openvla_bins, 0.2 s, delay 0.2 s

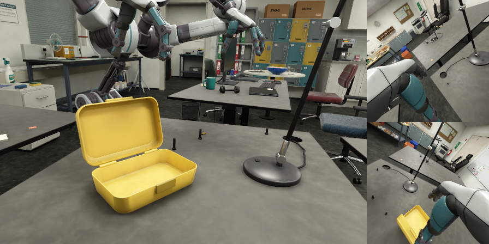R -107 -174 585, -3 96 29, 91 15 -39, 119, tips 21 -14 152, 30 130 154, 6 130 155. L 236 -293 985, -3 96 29, -91 -15 39, 119, tips 22 14 152, 30 -130 154, 6 -130 154. Camera 321, 3 -96 -29

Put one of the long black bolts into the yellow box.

128 128 128 128 128 128 219 128 128 128 124 128 128 129 86 114 128 128 128 128 128 128 255 128 128 128 128 128 128 128 128 128
